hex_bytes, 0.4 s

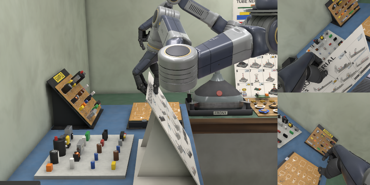R 34 205 1767, 0 100 1, -100 0 5, 13, tips 15 27 125, 15 66 126, 6 44 75, -10 40 66, -21 39 60. L 37 291 1273, 29 96 1, 93 -28 -24, 0, tips 16 -41 123, 21 -53 125, 2 -50 124, -13 -48 122, -28 -50 109. Base. Camera 531, -1 22 97, 100 3 0

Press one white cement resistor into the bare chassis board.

7FF7FB7FE800800800DED800800800800800800800800800800800800800800800868A8D52F81B7F4856FFF7EE8058077FA80E7F380680B7F37FF7EC804800800800800800800
